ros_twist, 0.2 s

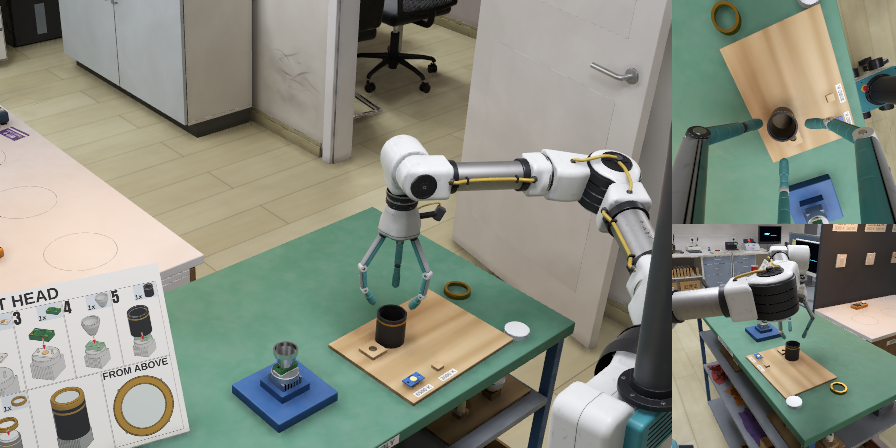R 604 -192 119, -1 0 -100, -59 80 1, 73, tips 0 -43 199, 37 21 199, -37 21 199. Base. Camera -357 993 1170, 59 -62 -51, -71 -71 4

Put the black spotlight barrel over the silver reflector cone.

twist: {linear: {x: -0.004, y: -0.001, z: -0.034}, angular: {x: -0.02, y: -0.01, z: 0.00}}
gripper: {position: 0.073}
thumb: {thumb_x: 0.000, thumb_y: 0.000, thumb_z: 0.000}
index: {index_x: 0.000, index_y: 0.000, index_z: 0.000}
middle: {middle_x: 0.000, middle_y: 0.000, middle_z: 0.000}
cmd_vel: {linear: {x: 0.000, y: 0.000}, angular: {z: 0.00}}
